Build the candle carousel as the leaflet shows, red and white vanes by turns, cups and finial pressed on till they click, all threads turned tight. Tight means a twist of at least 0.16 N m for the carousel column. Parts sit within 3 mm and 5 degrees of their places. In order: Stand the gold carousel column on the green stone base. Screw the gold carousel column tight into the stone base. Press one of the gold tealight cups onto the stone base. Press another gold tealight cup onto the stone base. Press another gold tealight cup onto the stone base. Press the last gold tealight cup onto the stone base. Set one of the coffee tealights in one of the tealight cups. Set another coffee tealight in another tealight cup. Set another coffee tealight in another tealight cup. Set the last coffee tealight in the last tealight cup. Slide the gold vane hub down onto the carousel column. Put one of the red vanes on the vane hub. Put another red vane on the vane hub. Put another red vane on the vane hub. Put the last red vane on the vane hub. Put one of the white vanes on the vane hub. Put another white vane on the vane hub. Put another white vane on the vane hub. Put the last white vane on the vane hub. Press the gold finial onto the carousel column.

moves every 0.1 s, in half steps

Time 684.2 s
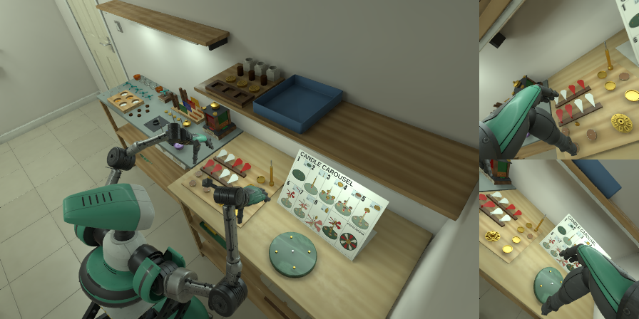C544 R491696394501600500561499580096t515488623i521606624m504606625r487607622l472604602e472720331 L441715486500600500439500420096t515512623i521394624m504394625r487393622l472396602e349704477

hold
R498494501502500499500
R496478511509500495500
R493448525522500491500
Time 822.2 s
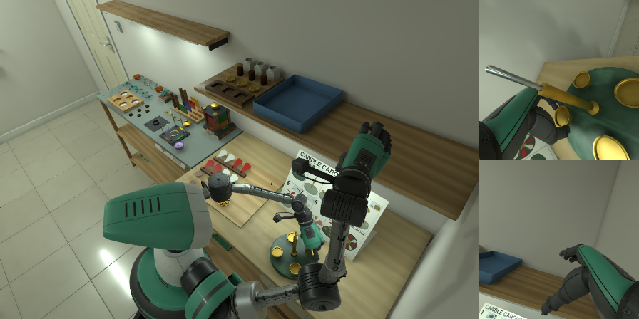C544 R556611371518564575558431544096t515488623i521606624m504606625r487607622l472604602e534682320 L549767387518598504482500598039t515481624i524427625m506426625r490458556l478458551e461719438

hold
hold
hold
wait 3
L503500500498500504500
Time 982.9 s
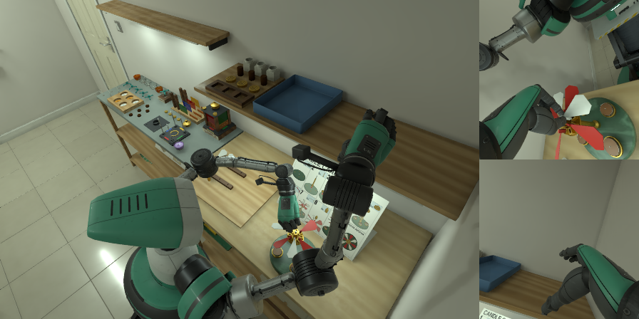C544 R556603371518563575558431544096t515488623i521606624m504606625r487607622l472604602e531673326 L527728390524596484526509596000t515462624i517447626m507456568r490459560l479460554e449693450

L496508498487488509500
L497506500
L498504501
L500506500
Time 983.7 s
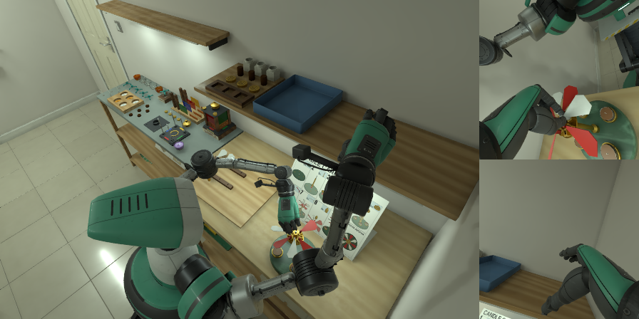C544 R557603371518563575558432544096t515488623i521606624m504606625r487607622l472604602e531673326 L527731390523596482522513597000t515462624i517447626m507456568r490459560l479460554e448696452

hold
hold
hold
hold
hold
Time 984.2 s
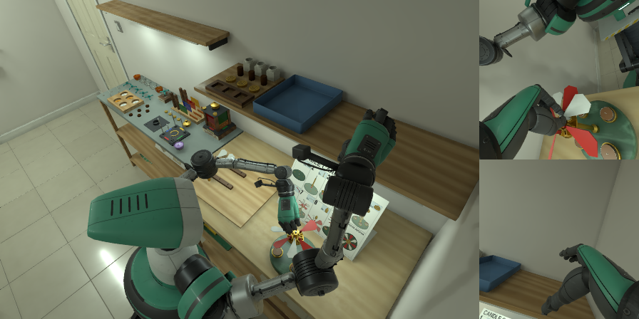C544 R557603371518563575558431544096t515488623i521606624m504606625r487607622l472604602e531673326 L527731390523596482522513597000t515462624i516446626m507456568r490459560l479460554e448696452

L499502498502504499500
L499506498503506497500
L499506498502504496500
L497504500499502496500
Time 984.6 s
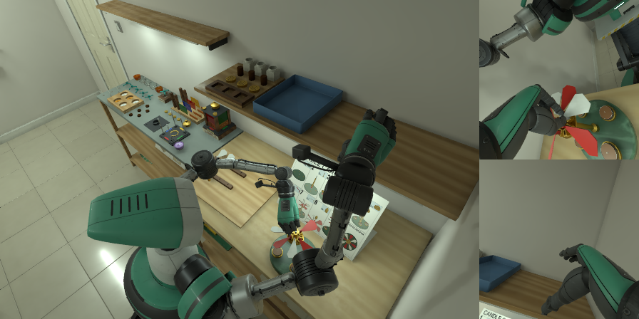C544 R557603371518563575558432544096t515488623i521606624m504606625r487607622l472604602e531673326 L526732390524595482525512596000t515461624i516446626m507456568r490459560l479460554e448697451

hold
hold
hold
hold
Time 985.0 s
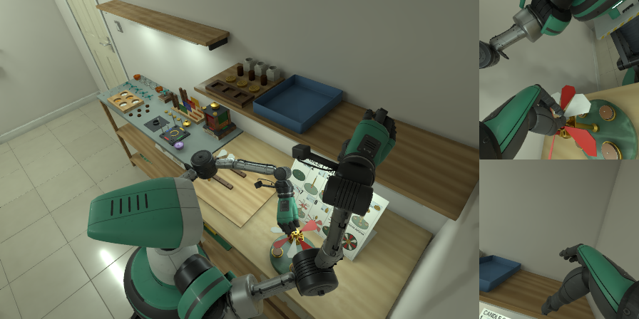C544 R556603371518563575558432544096t515488623i521606624m504606625r487607622l472604602e531673326 L526732390525595481526512596000t515461624i516446626m507456568r490459560l479460554e448697452

hold
hold
hold
hold
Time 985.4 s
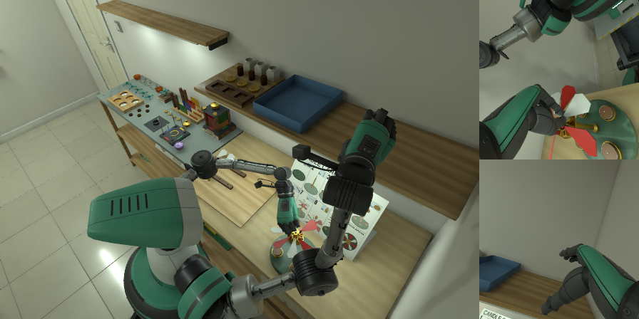C544 R557603371518563575558431544096t515488623i521606624m504606625r487607622l472604602e531673326 L526732390525595481526512596000t515461624i516446626m507456568r490459560l479460554e448697452

L498500501496502498500t500498499i500503499
L500500503495502497500t501500500i500501500
L498500504496502498500t500501500i500499500
Lt500501500i500498500
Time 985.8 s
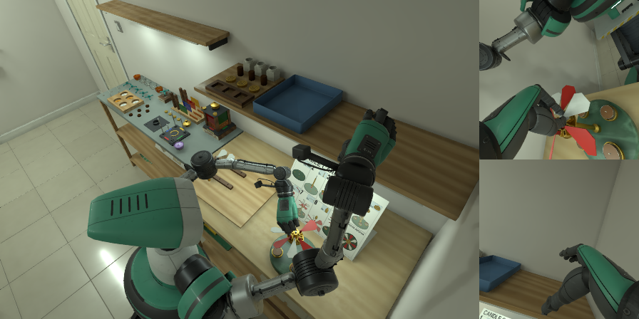C544 R557603371518563575558432544096t515488623i521606624m504606625r487607622l472604602e531673326 L526732390526594478527514595000t515463624i516445626m507456568r490459560l479460554e447698453

L497500500t500502500i500498500
L494496500t500502500i499495500
L496492501t500502500i499493500
L496488501i499493499
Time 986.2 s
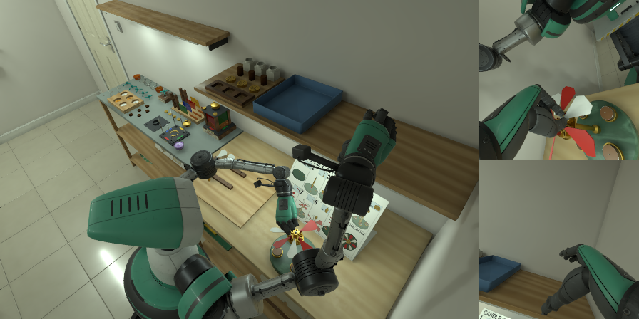C544 R557603371518563575558431544096t515488623i521606624m504606625r487607622l472604602e531673326 L526731390526594478527515595000t515466624i516445627m507456568r490459560l479460554e447698453

L496482501500496500500i499494499m500500502r500500502l500500502e495486504
L495476504500490500500t500499500i500497500l500501502e484480512
L488476516501472502500t500499500m500500502l500501504e467480529
L477482534501456504500m499500502r500500502l500501503e440476547
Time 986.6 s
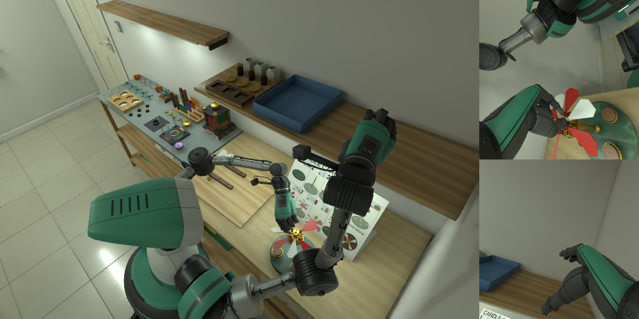C544 R557603371518563575558431544096t515488623i521606624m504606625r487607622l472604602e531673326 L524727392527594481517514597003t515466624i516440626m507456570r490459562l479460557e443695456

L466488552501444504500i500501500e416470558
L459494565500438503500m500500502r499500502l500500502e401466558
L454502572498436504500m500500502r499500502e393470551
L454504575498436504500m500500502e398466539
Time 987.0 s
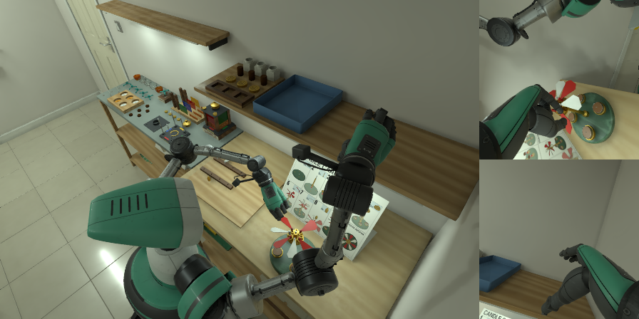C544 R556603371518563575558431544096t515488623i521606624m504606625r487607622l472604602e531673326 L516726405530595495473514595002t515465624i516441626m506456572r490459564l478461560e423688468

L457508575498436507500m500500502e401460523
L458510577498434507500r500501501e407460513
L458514577497434505500e416468505
L461514577498436504500e422470499
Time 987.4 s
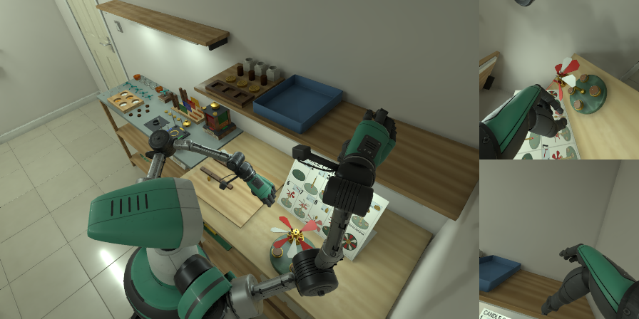C544 R557603371518563575558432544096t515488623i521606624m504606625r487607622l472604602e531673326 L507729422526596507431513572002t515465624i516441626m506456574r490460566l478461560e403681472

L463514576497436505500e431470494
L464516574497434505500
L466518573495434504500
L468518573495434504500
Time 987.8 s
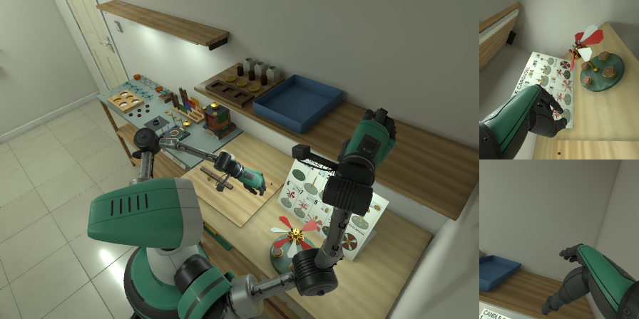C544 R556603371518563575558431544096t515488623i521606624m504606625r487607622l472604602e531673326 L499732439518597514406513532002t515465624i516441626m506456574r490460566l478461560e390676470

L468518573495434504500
L471518573497434503500e480496496
L470520572497434503500e487498498
L470518572496434501500e493512504
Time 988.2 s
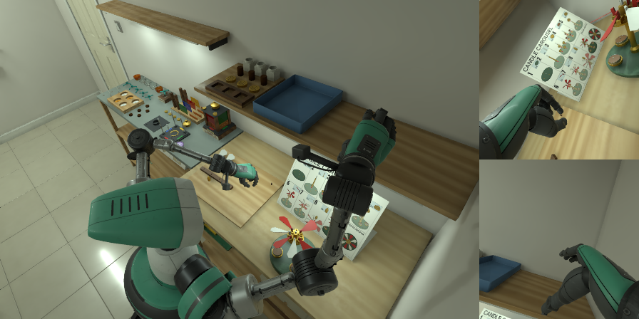C544 R556603371518563575558432544096t515488623i521606624m504606625r487607622l472604602e531673326 L492736455509598517402511484002t515465624i516441626m506456574r490460566l478461560e384677470

L470518572496432501500e499520508
L471520573496432501500e504514507
L471520573496434501500e511506504
L471520573494434500500e513502502
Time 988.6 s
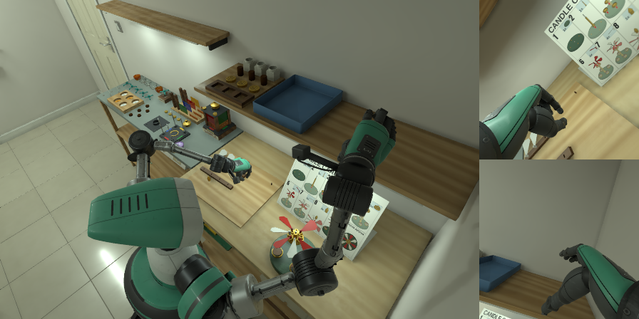C544 R556603371518563575558431544096t515488623i521606624m504606625r487607622l472604602e531673326 L486740470501599515421510440002t515465624i516441626m506456574r490460566l478461560e384680471

L468520573496434498500
L467520574497434500500e518518508
L468520576497434500500
L467522577496432498500
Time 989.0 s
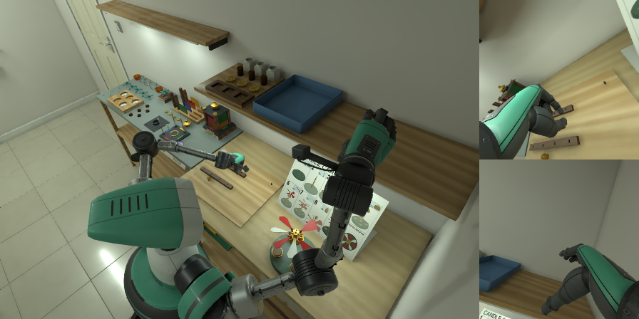C544 R556603371518563575558431544096t515488623i521606624m504606625r487607622l472604602e531673326 L479745486496599511458509409002t515465624i516441626m506456574r490460566l478461560e387683473

L465520579497434497500
L464520577497434497500
L461522580497434497500e524506503
L459522584500434497500e527508503
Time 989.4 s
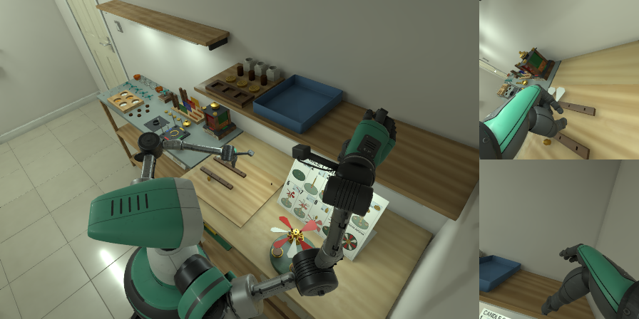C544 R556603371518563575558431544096t515488623i521606624m504606625r487607622l472604602e531673326 L471749502495600506507506400002t515465624i516441626m506456574r490460566l478461560e391685474

L459524587500436497500e527510503
L456526586500436497500
L456528584502436496500
L458532577502440496500
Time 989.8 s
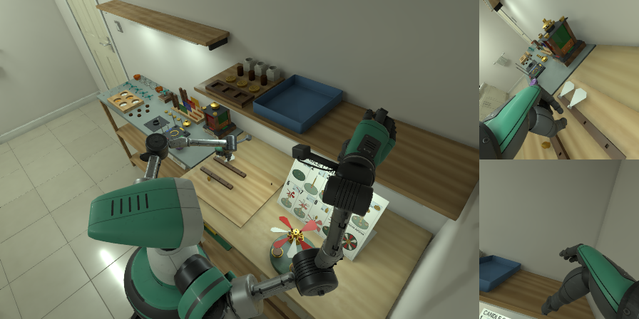C544 R556603371518563575558431544096t515488623i521606624m504606625r487607622l472604602e531673326 L462755521495600504552506415002t515465624i516441626m506456574r490460566l478461560e397689474

L468532557502450496500
L479530537503464497500
L489526518502480499500
L497524505
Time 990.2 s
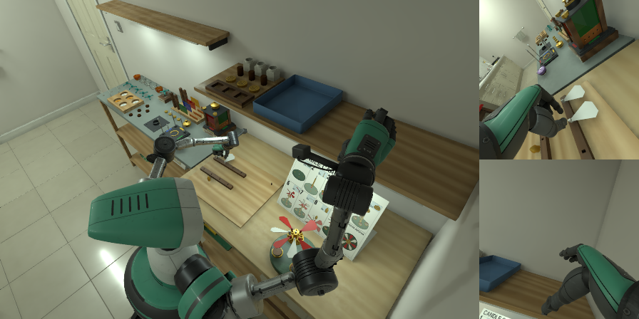C544 R557603371518564575558432544096t515488623i521606624m504606625r487607622l472604602e531673326 L457762530496600503574505433002t515465624i516441626m506456574r490460566l478461560e403694475

L500514500
hold
hold
hold
hold
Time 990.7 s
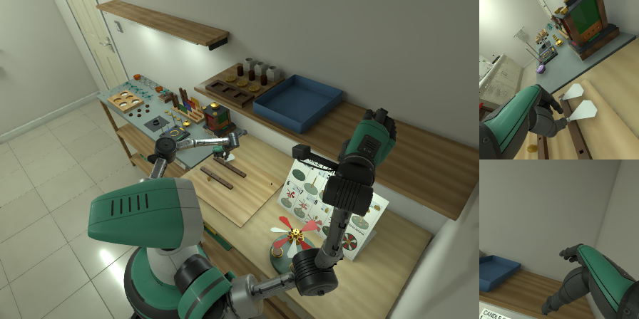C544 R556603371518563575558431544096t515488623i521606624m504606625r487607622l472604602e531673326 L457764530496600503574505433002t515465624i516441626m506456574r490460566l478461560e403694475

L500500500500498500500
hold
hold
hold
L500512500501502502500e507498499
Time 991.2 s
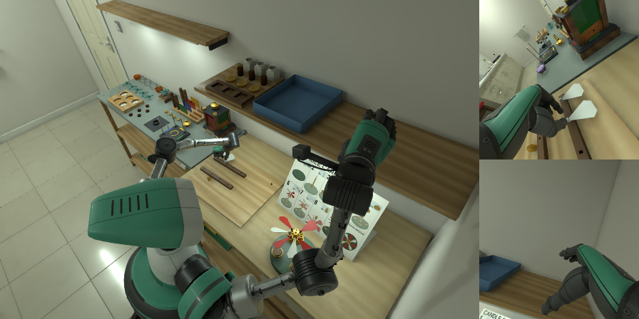C544 R557603371518563575558432544096t515488623i521606624m504606625r487607622l472604602e531673326 L457764530496600503575505434002t515465624i516441626m506456574r490460566l478461560e404695475

L500526500
L503528500
L501524502
L501512502
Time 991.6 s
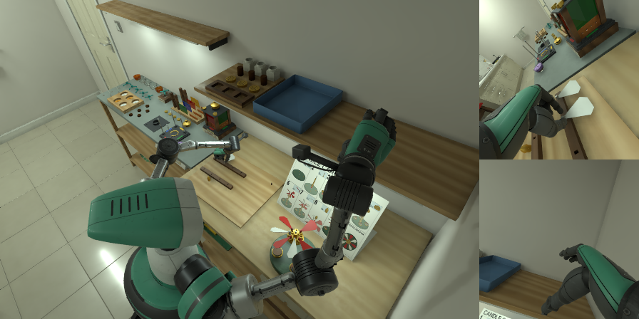C544 R557603371518563575558432544096t515488623i521606624m504606625r487607622l472604602e531673326 L458769530496600504574506433002t515465624i516441626m506456574r490460566l478461560e405696475

L499504498
hold
hold
Lt500498500i500504500
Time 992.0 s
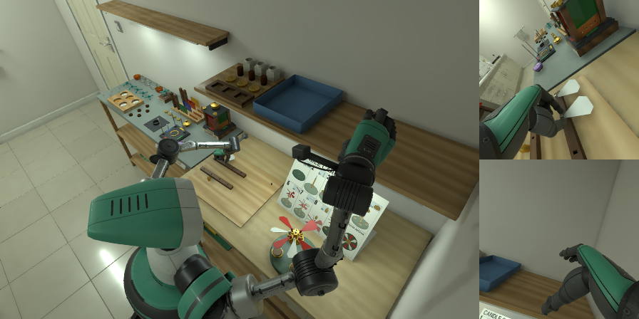C544 R556603371518563575558431544096t515488623i521606624m504606625r487607622l472604602e531673326 L457770530496600504574506433002t515465624i516441626m506456574r490460566l478461560e405696475

Lt500496500i501506500
Lt500496500i501507499
Lt500496500i501506499
Lt500499500i500502499
